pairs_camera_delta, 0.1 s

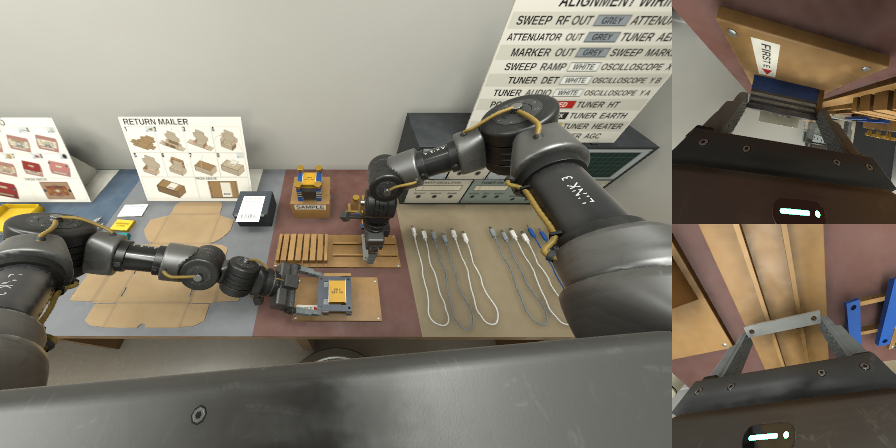R 107 71 725, -1 59 81, 0 -81 59, 95. L -54 191 621, 82 33 46, 0 -81 59, 95. Base. Head -4 54. Camera 670, 0 -59 -81

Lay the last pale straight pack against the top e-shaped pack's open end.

R: position x=-4 y=+19 z=-35 rotation rx=+0.1 ry=+0.0 rz=-0.1 grip=-11 | L: position x=+0 y=+1 z=+1 rotation rx=+0.0 ry=-0.1 rz=-0.1 grip=+15
